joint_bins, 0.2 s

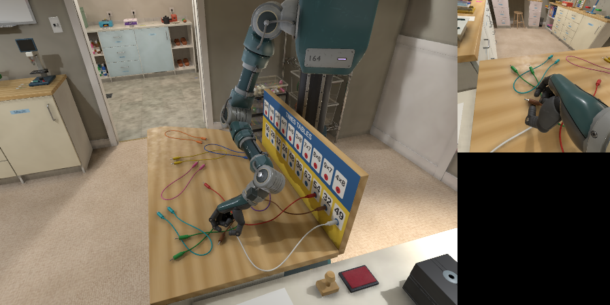R joints 2 20 -34 92 -26 -91 143, 446 -226 30, 47 -6 -88, -14 -99 -1, 12, tips 17 28 106, 17 66 107, 7 43 74, -10 41 66, -22 39 60. Torso joints 857. Base. Camera 963 -47 689, -80 -24 -55, -26 96 -4

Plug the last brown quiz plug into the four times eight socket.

125 131 127 125 126 135 130 32 128 128 128 128 128 128 128 128 128 128 128 128 128 128 128 128 128 128 128
